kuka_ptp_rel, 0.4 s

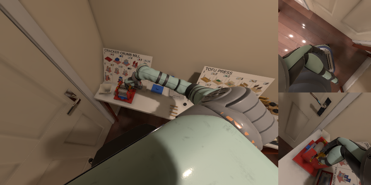R joints 22 40 -31 106 70 -75 17, 434 -162 1009, 0 0 -100, 70 71 0, 12, tips 13 26 104, 18 50 105, 3 51 106. L joints -7 9 -22 32 92 -17 68, 160 205 618, 53 -68 -51, 27 -43 86, 81, tips 13 10 103, 18 -89 104, 3 -90 105. Torso joints 443. Base. Head -29 57. Camera 53 -33 1562, 47 -26 -84, -48 -88 0

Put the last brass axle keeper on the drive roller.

R: PTP_REL {A1 1.71, A2 -2.48, A3 -1.25, A4 -3.03, A5 -1.53, A6 0.56, A7 -0.27}
R: GRIP(0.1)
L: PTP_REL {A1 0.03, A2 -0.01, A3 0.03, A4 -0.05, A5 0.04, A6 -0.03, A7 -0.06}
